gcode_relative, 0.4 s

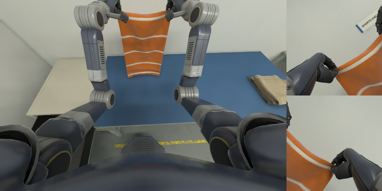R 705 -165 688, 69 15 -70, 69 14 71, 0, tips 16 46 121, 20 59 126, 3 53 124, -12 50 122, -28 51 109. L 700 87 689, 70 -15 -70, -69 15 -71, 0, tips 18 -47 121, 19 -61 126, 4 -55 125, -12 -50 122, -28 -52 109. Base. Head -3 60. Camera 102 -4 904, 49 -2 -87, -5 -100 0

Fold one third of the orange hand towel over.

T1 G91 G1 X-43.1 Y0.7 Z-31.4 A-0.4 B1.1 C0.7 S0.0
T2 G91 G1 X-43.1 Y0.3 Z-31.3 A0.6 B1.0 C-0.7 S0.0
